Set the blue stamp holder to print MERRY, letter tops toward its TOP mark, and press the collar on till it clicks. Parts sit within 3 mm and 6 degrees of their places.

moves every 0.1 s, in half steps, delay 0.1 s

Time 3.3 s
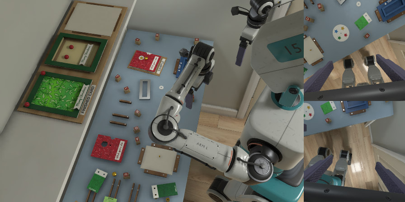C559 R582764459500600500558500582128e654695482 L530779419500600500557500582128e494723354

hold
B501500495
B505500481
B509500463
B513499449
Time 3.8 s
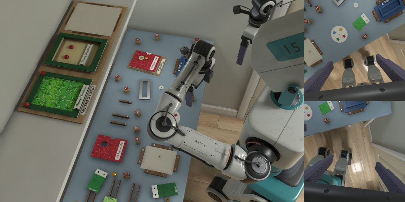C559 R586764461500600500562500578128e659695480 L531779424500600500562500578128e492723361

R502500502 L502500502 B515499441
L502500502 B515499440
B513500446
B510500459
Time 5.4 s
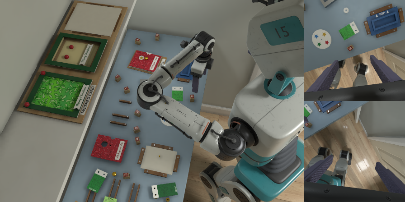C559 R601764470500600500578500563128e676695472 L533800445500600499528501596088e482733389

L478590498500438500460e489536491
L486570500502456500460e496524496
L492538499502478500479e495514494
L498510498500494500500
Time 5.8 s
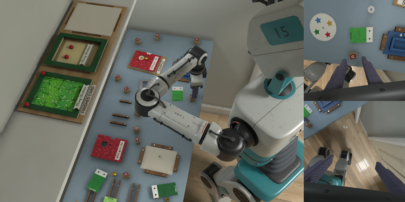C559 R601764470500600500578500563128e676694472 L529816444500600500494500600042e480739388

hold
hold
hold
hold
L500520498500504500500
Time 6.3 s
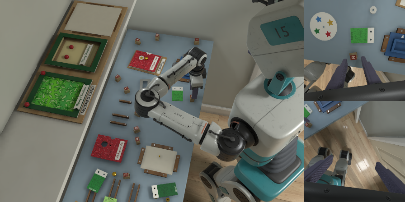C559 R601764470500600500578500563128e676694472 L529816444500600500493500600042e480739388

L502538496500508500500
L502540496
L500534498
L500522500
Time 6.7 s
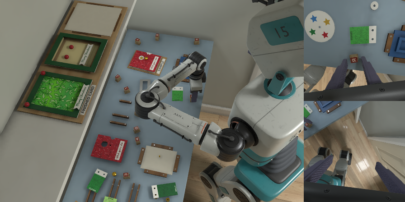C559 R601764470500600500578500563128e676694472 L529824444500600500497500600042e480743388

L500514500
hold
hold
L500500500500500500460
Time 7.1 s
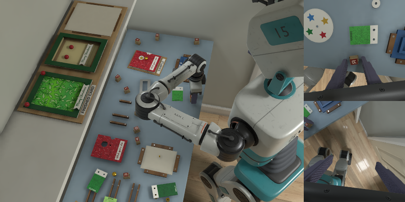C559 R601764470500600500578500563128e676694472 L529826444500600500497500600042e480744388

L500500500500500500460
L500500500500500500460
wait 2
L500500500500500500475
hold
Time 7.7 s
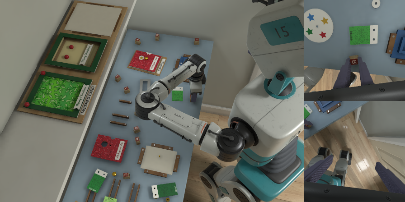C559 R601764470500600500578500563128e676694472 L529826444500600500497500600021e480744388

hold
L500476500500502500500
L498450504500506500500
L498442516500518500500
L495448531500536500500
